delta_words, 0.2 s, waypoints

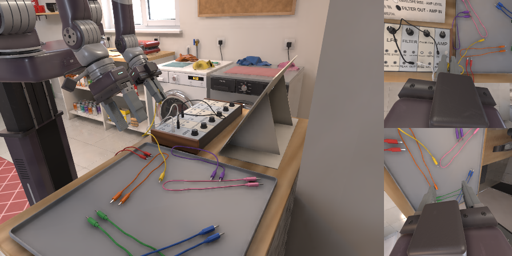R -156 235 562, 43 88 -19, 78 -47 -42, 65. L -115 258 818, 51 76 -41, -62 -1 -79, 10. Base. Camera 1286, -1 42 91, 100 3 0

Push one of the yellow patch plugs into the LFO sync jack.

R right 12 up 6 near 9 tipaway 2 ccw 2 tipleft 9 L right 4 down 3 away 17 ccw 2 close 10 B500500500
